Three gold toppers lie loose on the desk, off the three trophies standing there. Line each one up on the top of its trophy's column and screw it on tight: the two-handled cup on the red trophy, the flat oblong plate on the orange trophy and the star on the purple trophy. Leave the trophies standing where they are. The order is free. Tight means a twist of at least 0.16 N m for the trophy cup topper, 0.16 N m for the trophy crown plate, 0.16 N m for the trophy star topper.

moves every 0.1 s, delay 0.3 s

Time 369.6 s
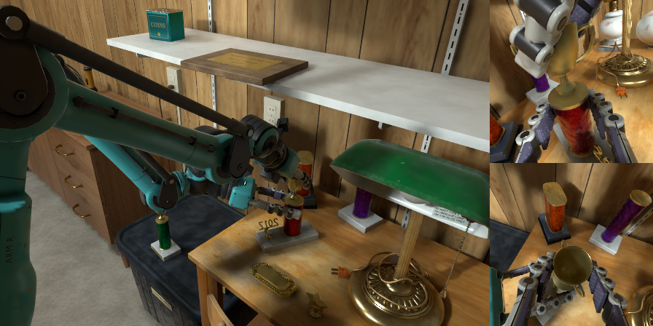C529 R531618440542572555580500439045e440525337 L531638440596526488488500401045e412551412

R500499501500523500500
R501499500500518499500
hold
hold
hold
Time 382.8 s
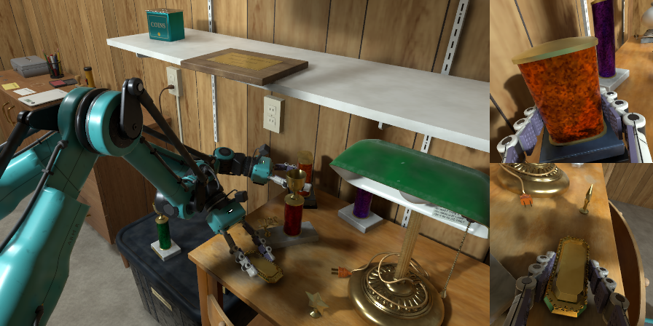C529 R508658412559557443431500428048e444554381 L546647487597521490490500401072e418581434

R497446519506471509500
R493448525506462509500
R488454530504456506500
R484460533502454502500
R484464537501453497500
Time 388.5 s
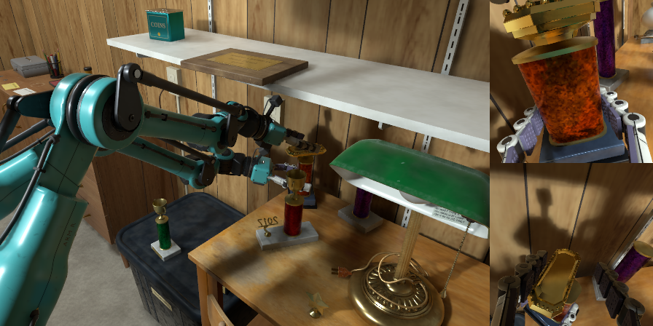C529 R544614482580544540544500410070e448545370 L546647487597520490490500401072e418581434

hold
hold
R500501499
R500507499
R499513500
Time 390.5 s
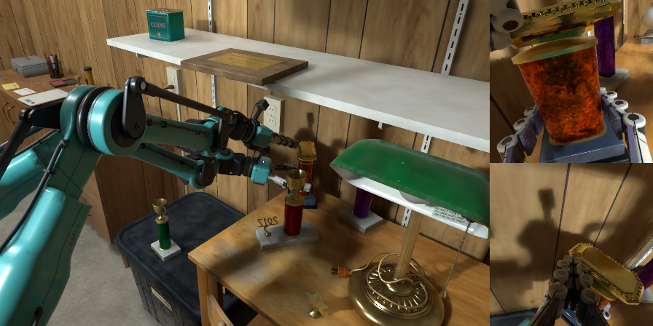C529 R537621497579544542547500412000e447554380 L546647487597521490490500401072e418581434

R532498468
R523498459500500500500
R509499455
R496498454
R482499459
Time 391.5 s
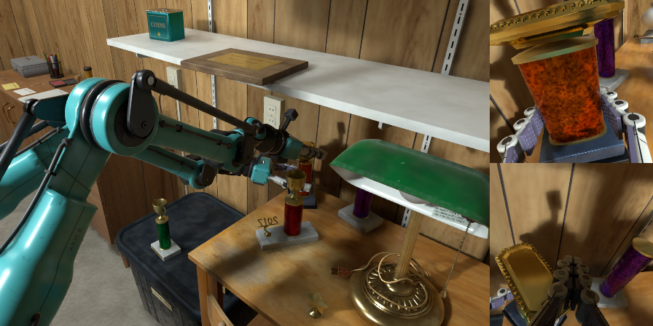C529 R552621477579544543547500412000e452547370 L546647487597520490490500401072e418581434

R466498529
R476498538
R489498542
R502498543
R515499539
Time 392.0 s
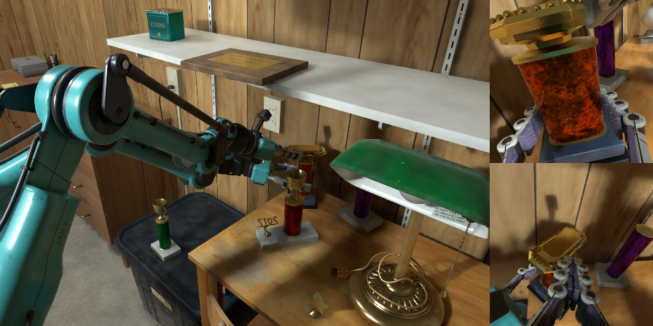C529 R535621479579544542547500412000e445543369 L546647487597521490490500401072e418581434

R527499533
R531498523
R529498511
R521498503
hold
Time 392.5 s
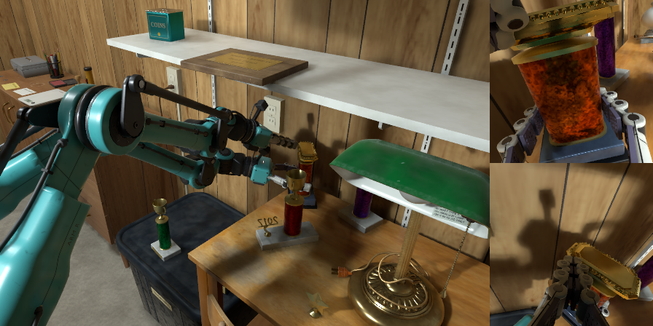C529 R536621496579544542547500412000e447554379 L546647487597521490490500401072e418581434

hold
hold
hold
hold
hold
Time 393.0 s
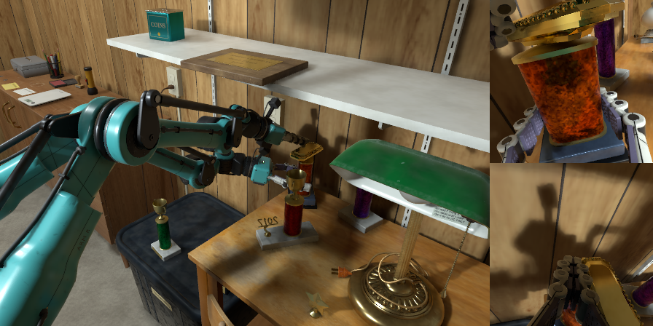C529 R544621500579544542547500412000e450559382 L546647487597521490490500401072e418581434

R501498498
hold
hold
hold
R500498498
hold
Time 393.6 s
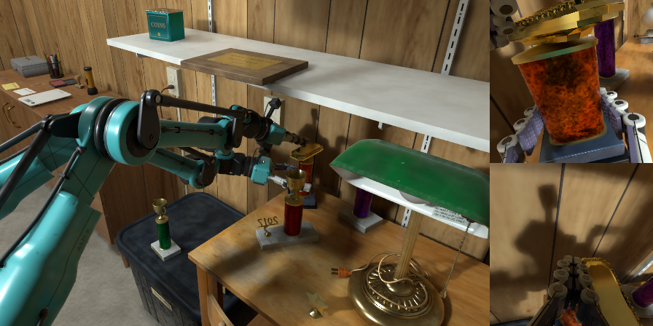C529 R544621499579544543547500412000e451558381 L546647487597521490490500401072e418581434

hold
R499489500
R497481500500499500540
R496477494500495500540
R496480485500490500540
R499486472500485500540
R500492465500481500540
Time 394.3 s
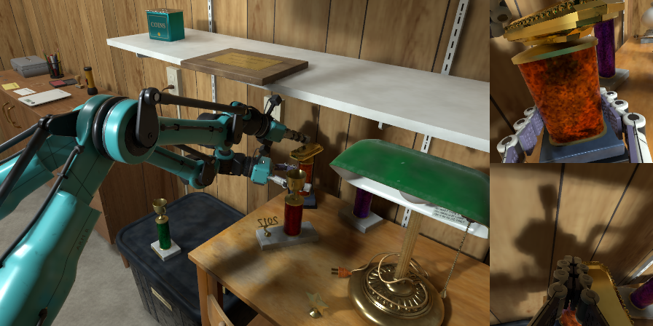C529 R544617499579544543548500412000e450557381 L546647487597520490490500401072e418581434

R500496465501482500500
R500497470501484500523
R499497481
R500497490500495500500
hold
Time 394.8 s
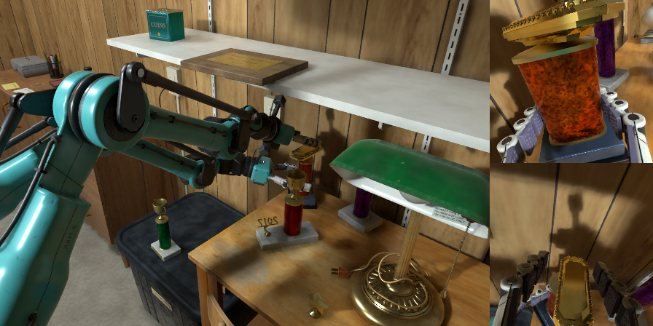C529 R544614488567544560566500425072e450545368 L546647487597521490490500401072e418581434

R499500499
R499506499
R499513499
R499517499
R499517499
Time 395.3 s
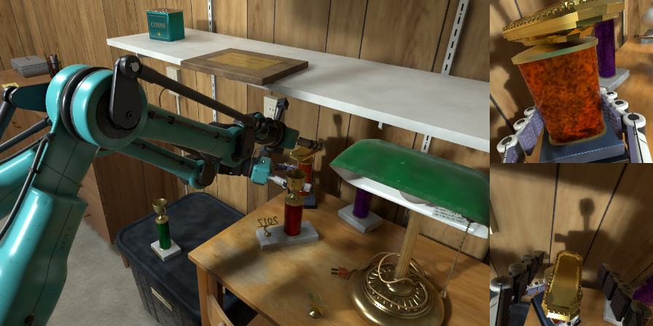C529 R544614485563544564571500430080e451542364 L546647487597521490490500401072e418581434

R499512499
hold
hold
hold
R500498500500500500460
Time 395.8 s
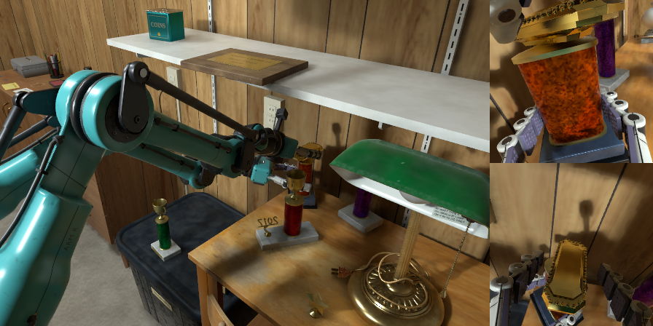C529 R544620484563544564571500430081e453544366 L546647487597521490490500401072e418581434

R500498500500500500460
R500498500500500500460
R499498499500500500462
hold
hold
R500499499500504500500
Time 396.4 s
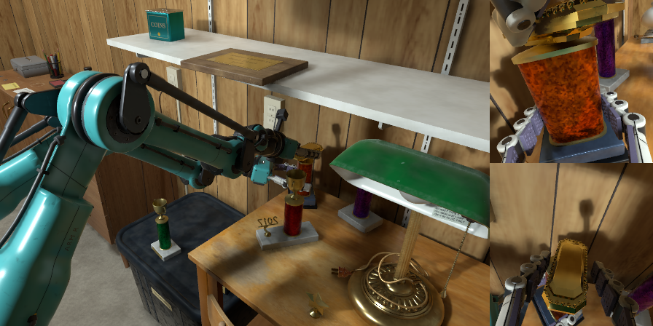C529 R544621485563544564571500430051e453545366 L546647487597520490490500401072e418581434

R499499499500511500500
R498499500500518500500
R498499500500522500500
R499499501500523500500
R499499501500524500500
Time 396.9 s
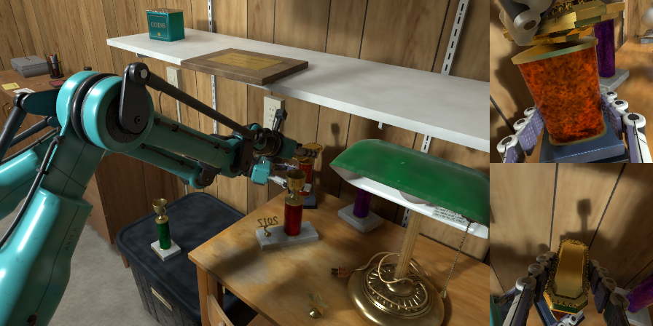C529 R544621485566544561568500427049e452545367 L546647487597520490490500401072e418581434

R499499501500524500500
R499499501500524500500
R499499501500520500500
R500499500500513500500
hold
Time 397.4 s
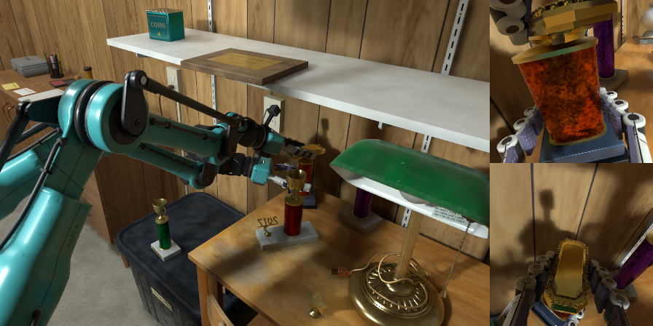C529 R543621485582544537541500409049e448550375 L546647487597520489489500401072e418582434

hold
hold
hold
R500499498500505500532 L500498499500496500531
hold
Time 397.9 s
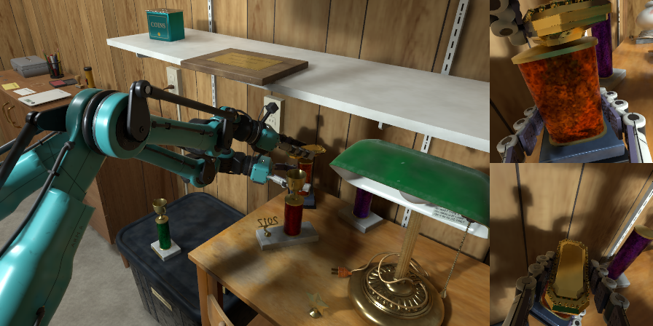C529 R543621486586544525528500404048e448555380 L545647487597520487486500401072e417583434

hold
hold
hold
hold
R496494498501500500500 L494497500
R490487496 L484495501
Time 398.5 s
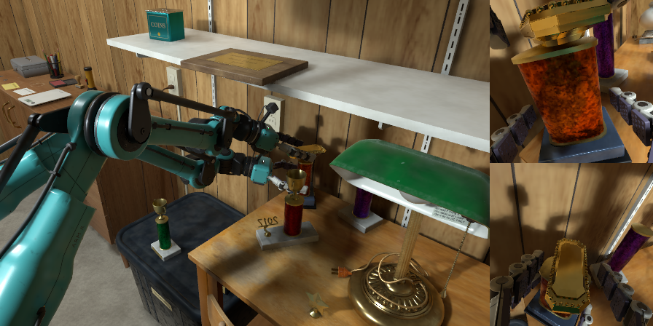C529 R543621486587544522524500403081e448556381 L546647487597520489489500401103e418582434

R489478487500497500492 L469491500500501500500
R494471474500494499500 L455486496500503499500
R505469460500489498500 L449481484500508498500
R515472449501484499500 L451477468500514496500
R520478442500480501500 L459476453499517496460
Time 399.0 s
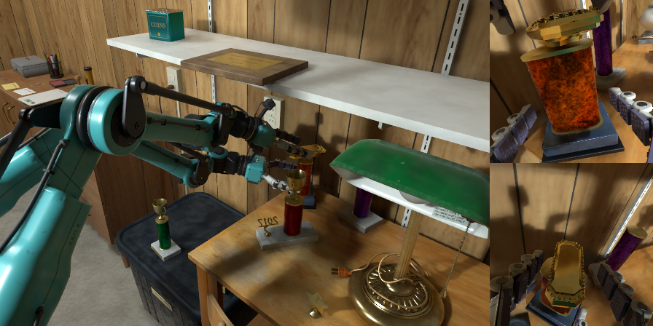C529 R540617484587544523526500403081e446553379 L539646487597520490489500401103e416578434

R522484438499478504500 L467476443499518498460
R525490439498480505500 L473477436501516502460
R531497442498485504500 L476479433502513505461
R536510449499487501500 L478482432503512508500
R537524456501486499500 L479485431504513509500
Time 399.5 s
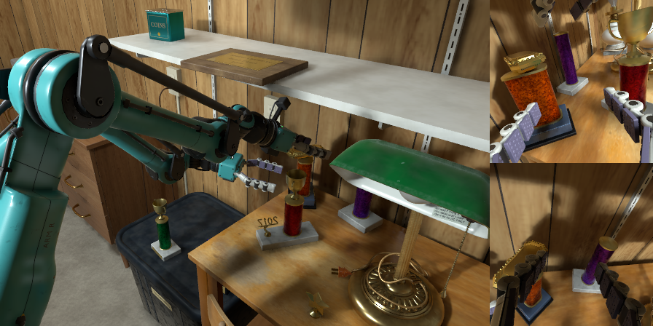C529 R547608462578545544549500413073e445535357 L521637472594517471471500404082e408565433

R534535464503483497500 L481487432504515509500
R529540471504480495500 L484489434504516509500
R523540478505479495500 L488491435504517507500
R517536484505481495500 L493492433503516506500
R512528489505484496500 L500493430503516504500
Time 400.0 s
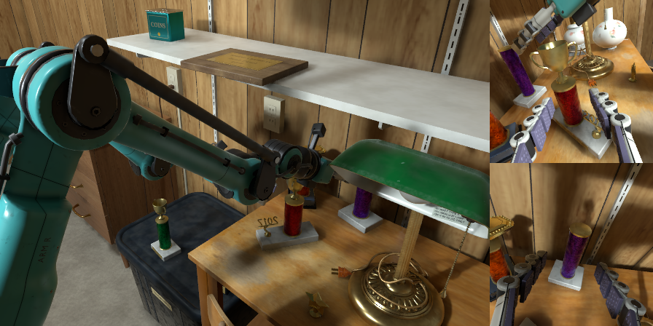C529 R561617442566545560568501426073e452533346 L512631443585529456454500411054e402548421

R506516493 L506494429502513502500
R502506497501494499500 L513498432501511501500
R499500499 L519506437500508500500
R498498500500499500500 L522513445499506499500
L522519458
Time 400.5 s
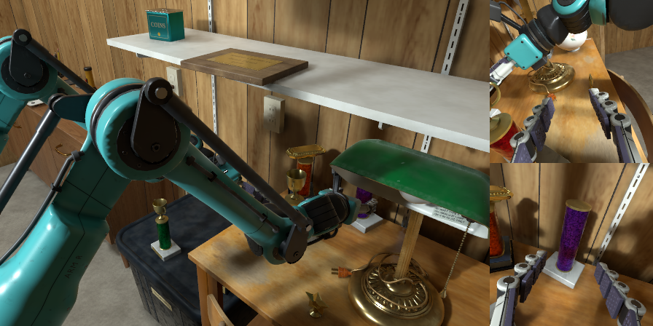C529 R568630436552537577582500443073e468542346 L512628415572537441437500423054e402541410

L519518472
L511512485
hold
hold
L499499500
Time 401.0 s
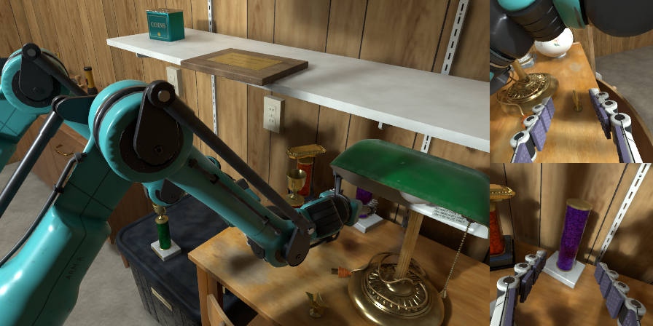C529 R568630436551537577583500445073e469542346 L521635395568536436432500427054e410545404

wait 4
R497498501 L498498501
R497498502
L498498501
hold
hold
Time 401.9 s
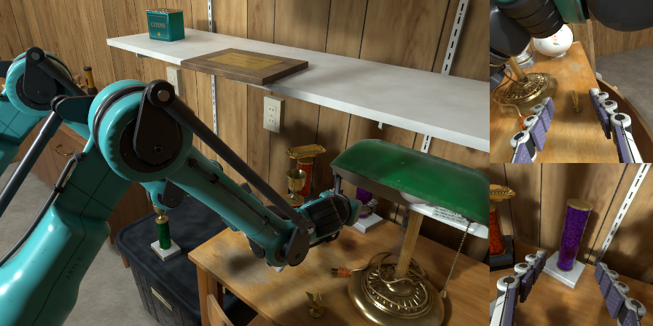C529 R568630436551537577583500444073e469542346 L522636395568536436432500427054e412546404

R503501506 L503503496
R508504513 L507510492
R515510524 L514519485
R520514531 L520525481
R522515535 L522528479
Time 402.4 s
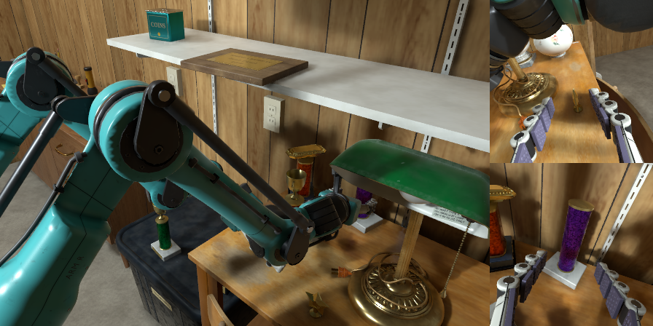C529 R568630438551537577583500445072e469543347 L522636394568536436432500427054e412546404

R522514534 L522527479
R519512530 L518522481
R515510525 L515517484
R512508520 L512512487
R509506517 L509509489
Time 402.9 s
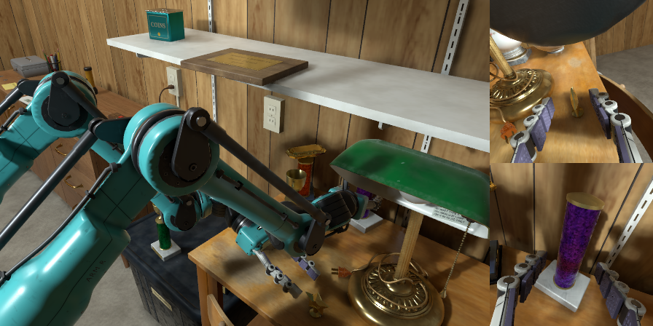C529 R577637451551538577583500445073e476552354 L531648386568536436431500427054e421555402

R506503511 L506505493
hold
L500499499500501500500
hold
hold
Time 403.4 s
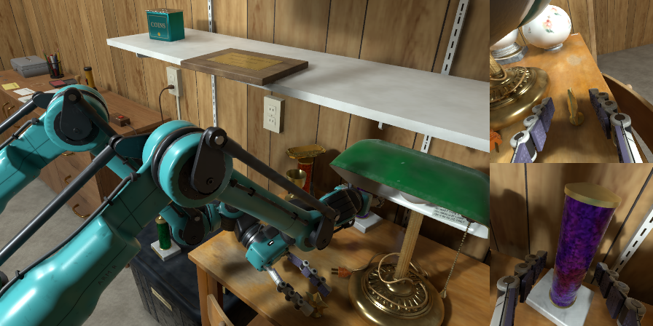C529 R582641459551537577583500445073e479560359 L536653382568536436432500427054e426561400

R499498500500500500460 L499498500500500500460
R499498500500500500460 L499498500500500500460
R499498500500500500460 L499498500500500500460
R499498500500500500460
R499498500500500499475 L499498500500500500460
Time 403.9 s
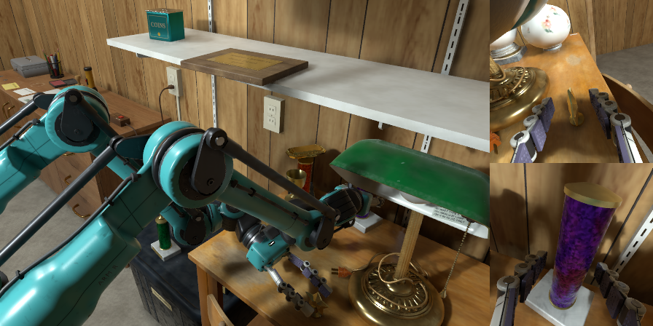C529 R582641459551537577583501445073e480561359 L536653381568536436431500428054e426561400

hold
hold
hold
L497489501
L496485502500499500500
L497486502
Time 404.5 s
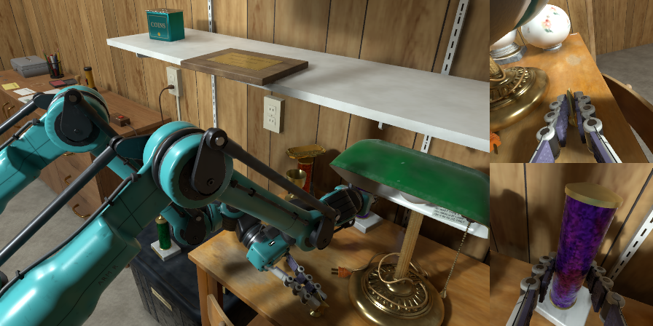C529 R582641459551537577583501445042e480561359 L536653381567536435431500428011e426561400

hold
L499497501500500499500
L499498500
hold
hold
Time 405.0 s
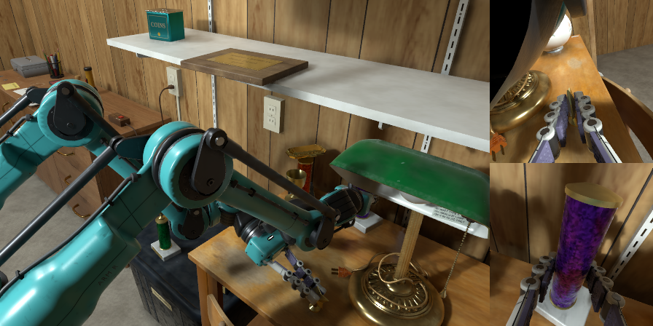C529 R582641459551537577583501445042e480561359 L535649382568536436432500427011e424558400

hold
L488497506
L476495512500499500500
L462490522500496500500
L453483528500491501500
L451473533501484501500
L454464536501477501500
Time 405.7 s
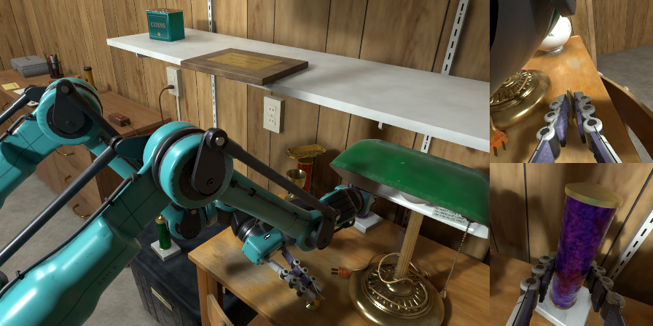C529 R582641459551537577583501445042e480561359 L532649383568536436432500427011e423557401

L459456537501470502500
L464451538501466502500
L471447539501465502500
L480445541501465501500
L494444541500467500500
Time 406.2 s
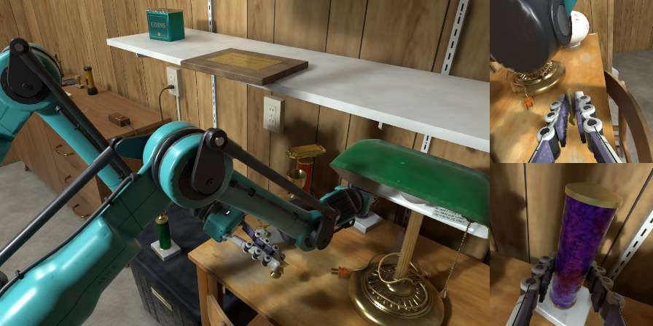C529 R582641459551537577583501445042e480561359 L514638397581538455452500412011e406540400

L509444540500470499500
L526446535501474497500
L539449531501477495500
L548453526501479494500
L554457523501481493500
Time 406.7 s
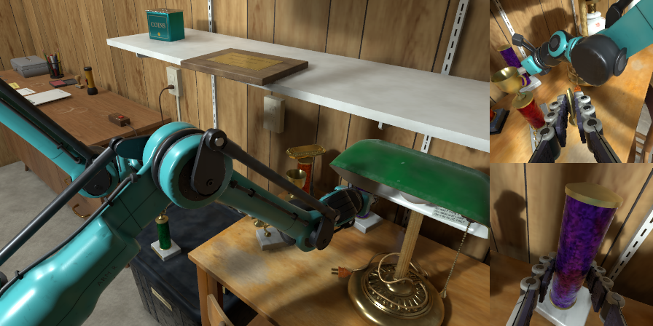C529 R582641459551537577583501445042e480561359 L507617414591541498498499400011e380525387

L558465523502484493500
L560473526502488494500
L560483530
L560491535
L558498538500500499500
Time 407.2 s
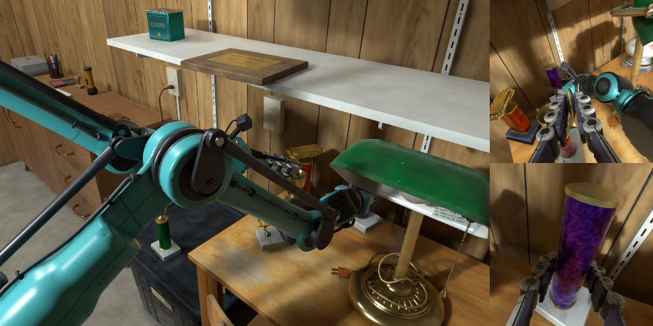C529 R582641459551537577583501445042e480561359 L527599426590536526528500404011e383525385

L557502539500503500500
L556505540500505501500
L555507541500506501500
L554509539500506501500
L551509535500506501500
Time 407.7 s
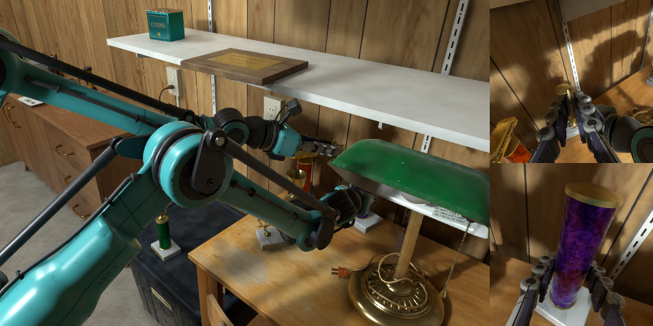C529 R582641459551537577583501445042e480561359 L552596441589534530532500405011e402535392

L544508526500505501500
L533506517
L520503508
hold
L502499501
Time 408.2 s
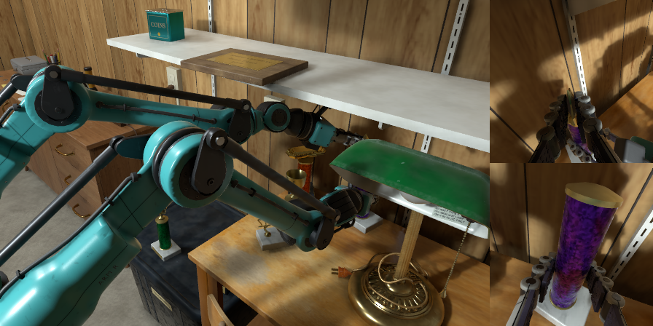C529 R582641459551537577583501445042e480561359 L575600456590536523524500403011e420554403

hold
hold
L500500500
L501501500
L501503500
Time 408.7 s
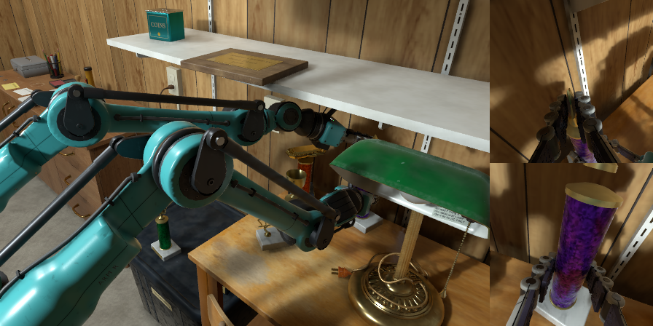C529 R582641459551537577583501445042e480561359 L580602459591536522523500403011e424561405

L500503499
L499503499
L499503500500501500500
L499502500500505500500
R499498500499500500500 L500502501500511500500
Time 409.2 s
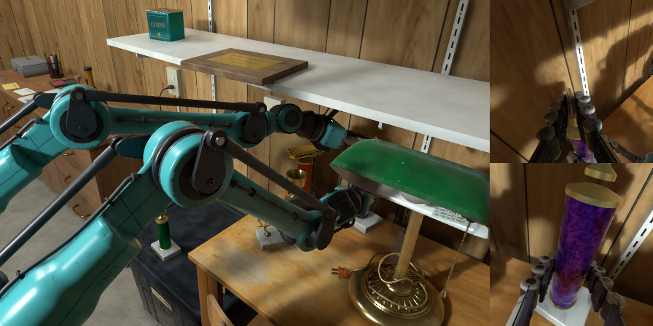C529 R582641459551537577583501445042e480561359 L581603459591536522523500403011e425562405

L500502501500514501500
L500502501500515501500
L500501501500511501500
hold
hold
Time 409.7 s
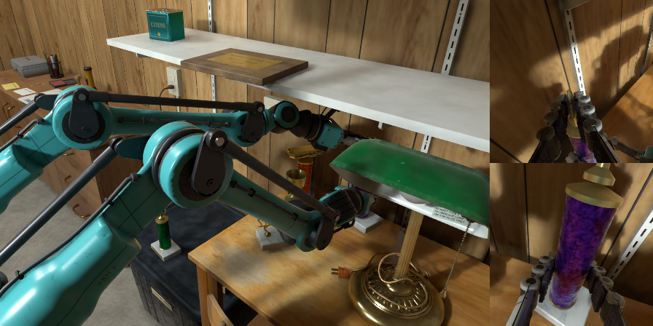C529 R582641459551537577583500444042e480561359 L581604459593536513514500401011e425564408

L500501500500501500500
hold
hold
hold
L500501500500500500540
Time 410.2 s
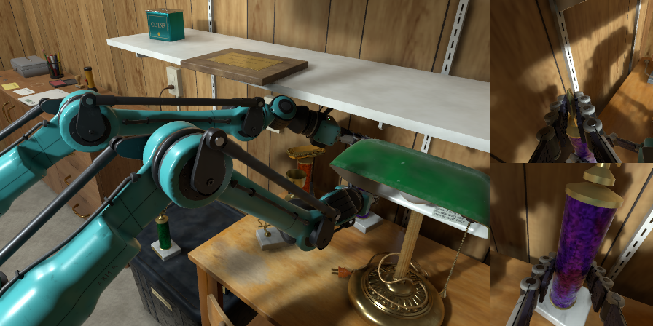C529 R582641459551538577583500444042e480561359 L581604459593536504505500400011e425566411

L500501500500500500540
L500501500500500500540
L500501500500500500540
L498498499500500500528
hold
L491497499
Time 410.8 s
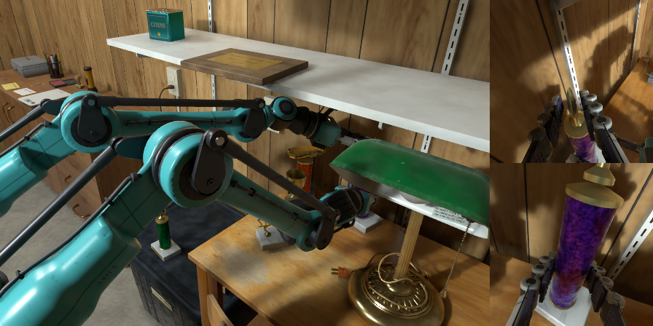C529 R582641459551537577583500445042e480561359 L581605459593536504504500400039e425567411

L480497499500500498500
L475496505
L481497515500500498500
L490497525
L497498529
